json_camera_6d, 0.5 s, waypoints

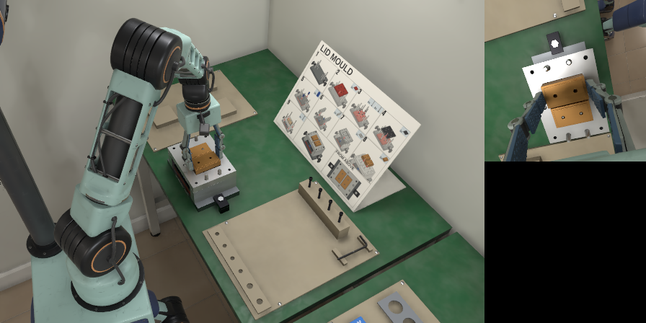R -103 -12 1310, 3 71 70, -87 36 -32, 76. Base. Camera 1059, 1 -68 -73
{"arm": {"position": [-0.103, -0.012, 1.310], "rotation": [0.484, 0.606, -0.631, -0.874, 0.361, -0.324], "gripper": 0.076}, "base": [0.000, 0.000, 0.000]}

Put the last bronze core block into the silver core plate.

{"arm": {"position": [-0.103, -0.008, 1.312], "rotation": [0.486, 0.632, -0.604, -0.874, 0.347, -0.340], "gripper": 0.062}, "base": [0.000, 0.000, 0.000]}
